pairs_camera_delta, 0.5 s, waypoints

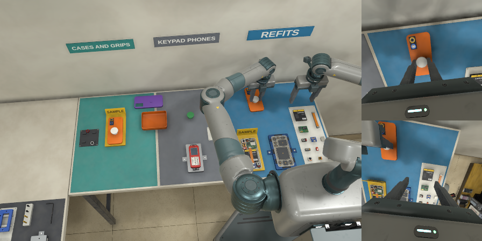R 579 -100 1502, 3 50 86, 100 -8 1, 88. L 397 -116 1661, 2 50 86, 99 -11 4, 35. Base. Camera 1418, -2 -50 -86

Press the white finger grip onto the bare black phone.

R: position x=+0 y=+0 z=+0 | L: position x=+0 y=-2 z=-2 rotation rx=-0.1 ry=-0.1 rz=+0.0 grip=+29 | base forward=+0 left=+0 turn_left=+0.0
